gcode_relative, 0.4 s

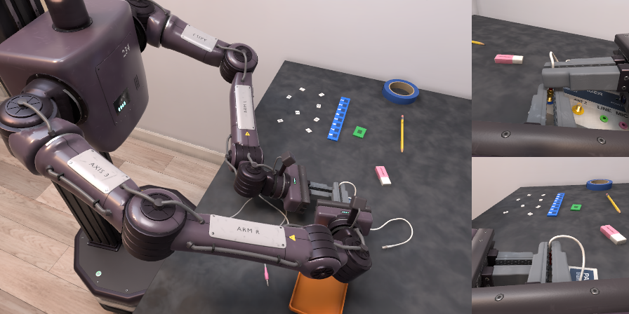R 667 -58 71, -6 98 -21, 100 6 0, 4. L 659 -57 45, 96 19 -23, 19 -98 0, 8. Camera 546 -589 706, -16 66 -73, 97 23 0

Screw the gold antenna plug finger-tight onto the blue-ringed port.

T1 G91 G1 X-0.3 Y1.3 Z0.2 A0.0 B0.0 C0.0 S1.3
T2 G91 G1 X1.1 Y3.9 Z0.4 A0.1 B-0.1 C-24.3 S0.0
